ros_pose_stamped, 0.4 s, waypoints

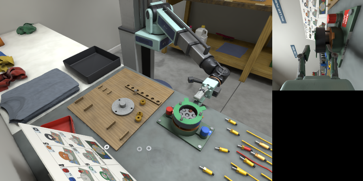R 619 -504 93, 0 -100 0, 0 0 -100, 49. Camera 762 -977 581, -53 51 -68, 73 68 -6
pose: {position: {x: 0.6188, y: -0.5041, z: 0.0926}, orientation: {x: -0.001, y: -0.707, z: 0.707, w: 0.002}}
gripper: {position: 0.0493}

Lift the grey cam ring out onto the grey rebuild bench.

pose: {position: {x: 0.6188, y: -0.5040, z: 0.0913}, orientation: {x: -0.001, y: -0.705, z: 0.709, w: 0.003}}
gripper: {position: 0.0483}
